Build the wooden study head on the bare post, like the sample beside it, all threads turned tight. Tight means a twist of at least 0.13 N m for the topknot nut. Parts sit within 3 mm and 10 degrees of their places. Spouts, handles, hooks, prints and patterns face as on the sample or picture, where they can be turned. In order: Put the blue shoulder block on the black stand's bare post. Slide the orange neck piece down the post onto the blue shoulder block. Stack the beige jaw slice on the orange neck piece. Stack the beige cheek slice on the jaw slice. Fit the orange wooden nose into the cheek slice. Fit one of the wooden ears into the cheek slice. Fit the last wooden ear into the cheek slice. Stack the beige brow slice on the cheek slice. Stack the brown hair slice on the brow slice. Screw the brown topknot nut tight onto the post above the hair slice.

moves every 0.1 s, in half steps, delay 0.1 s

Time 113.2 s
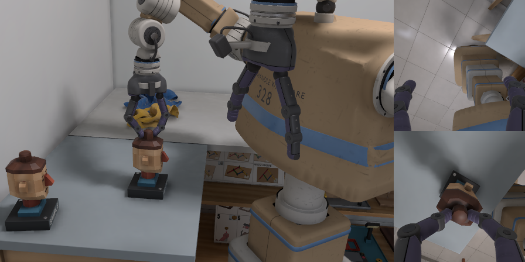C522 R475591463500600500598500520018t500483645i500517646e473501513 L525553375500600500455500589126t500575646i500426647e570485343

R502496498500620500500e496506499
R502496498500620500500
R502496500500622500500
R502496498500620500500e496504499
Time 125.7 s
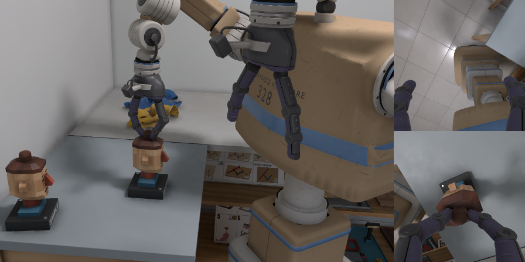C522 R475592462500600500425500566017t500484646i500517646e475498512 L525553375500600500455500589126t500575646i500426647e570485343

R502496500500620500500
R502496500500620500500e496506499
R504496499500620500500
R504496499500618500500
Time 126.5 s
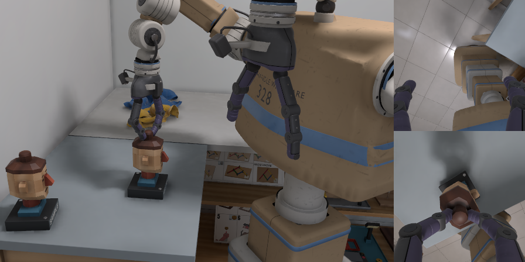C522 R474592463500600500577500564017t500484646i500517646e472501513 L525553375500600500455500589126t500575646i500426647e570485343

R504496497500620500500
R504496497500618500500
R504496497500622500500
R504496497500622500500e498504498
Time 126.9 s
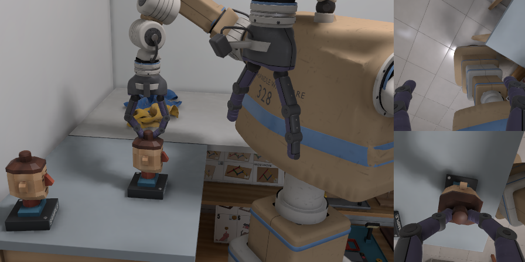C522 R475592463500600500599500485016t500484646i500517646e472502513 L525553375500600500455500589126t500575646i500426647e570485343

R504496497500618500500
R504496499500606500500
R504496499500582500500
R504496499500550500500
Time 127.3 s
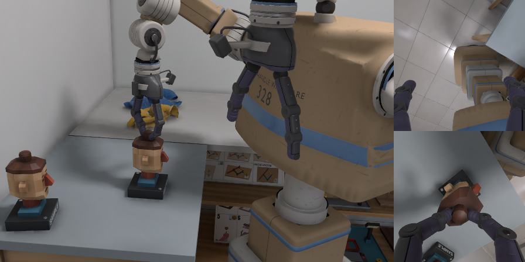C522 R475592463500600500560500420016t500484646i500517646e471503513 L525553375500600500455500589126t500575646i500426647e570485343

hold
R504496499500506500500
hold
hold
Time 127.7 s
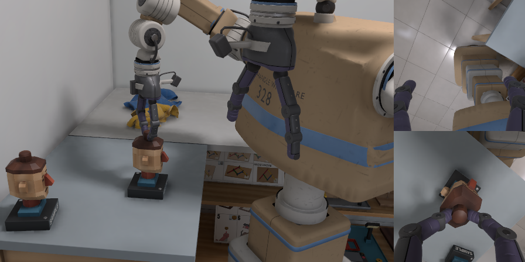C522 R474592463500600500547500412017t500484646i500517646e471504513 L525553375500600500455500589126t500575646i500426647e570485343

R504496499500496500500t500520491i500472486
R504496499500490500500t500507498i500490497
Rt500499500i500501500
R504494499t500497500i500503500
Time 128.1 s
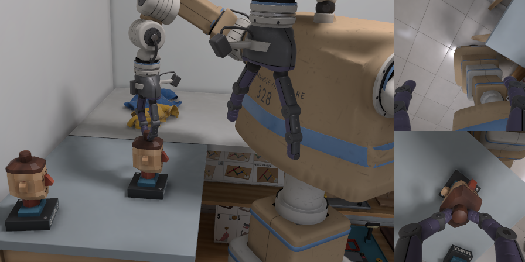C522 R475592463500600500551500414018t500483646i500517646e471504513 L525553375500600500455500589126t500575646i500426647e570485343

R504484499500500500500t500496500i500505500
R504468499t500483499i500517500e511480504
R502442500t500480499e522466510
R502422502t500486499e535450511
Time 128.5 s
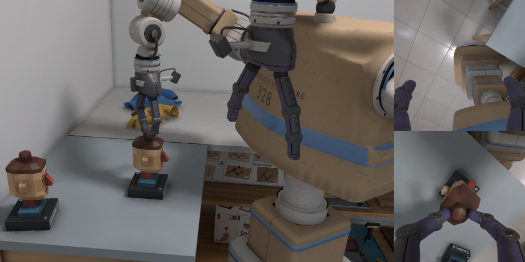C522 R475588462500600500551500414038t500472646i500527647e474499514 L525553375500600500455500589126t500575646i500426647e570485343

R502412502t500496500e543444512
R502416500e540452506
R502432500e531466502
R502458500e524476499
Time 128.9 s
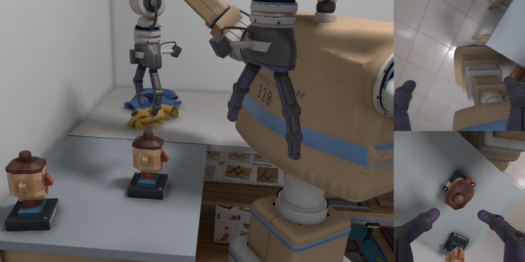C522 R475571462500600500551500414055t500463646i500535647e482490517 L526553375500600500455500589126t500575646i500426647e570485343

R502480500
R502492502
R502496502
hold
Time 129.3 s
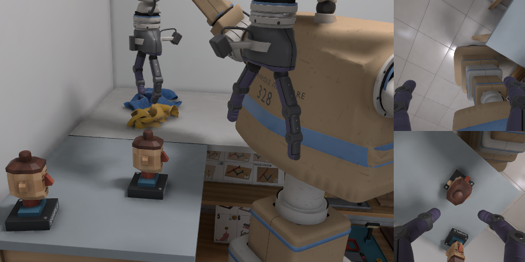C522 R475567462500600500551500414055t500464646i500535647e484488517 L525553375500600500455500589126t500575646i500426647e570485343

hold
hold
hold
hold
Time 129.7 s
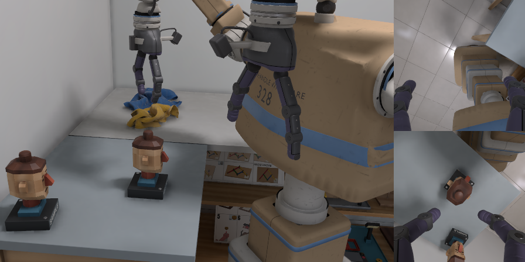C522 R475567462500600500551500414055t500464646i500535647e484488517 L526553375500600500455500589126t500575646i500426647e570485343

hold
hold
hold
hold
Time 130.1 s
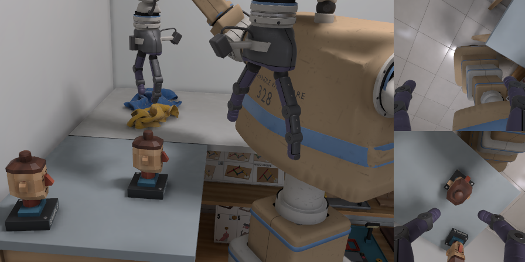C522 R475567462500600500551500414055t500464646i500535647e484488517 L526553375500600500455500589126t500575646i500426647e570485343

done
